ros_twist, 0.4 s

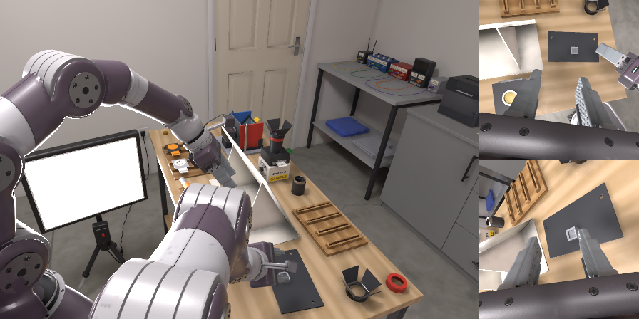R 546 2 148, 77 -4 -64, -51 -63 -58, 50. L 548 190 320, 41 -39 -82, -69 -73 0, 46. Base. Camera 46 -292 810, 63 57 -53, 68 -73 4

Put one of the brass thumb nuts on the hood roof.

right_twist: {linear: {x: 0.001, y: 0.004, z: 0.000}, angular: {x: 0.00, y: 0.00, z: 0.00}}
right_gripper: {position: 0.050}
left_twist: {linear: {x: 0.001, y: 0.004, z: -0.001}, angular: {x: 0.00, y: 0.00, z: 0.00}}
left_gripper: {position: 0.046}
cmd_vel: {linear: {x: 0.097, y: 0.275}, angular: {z: -0.272}}
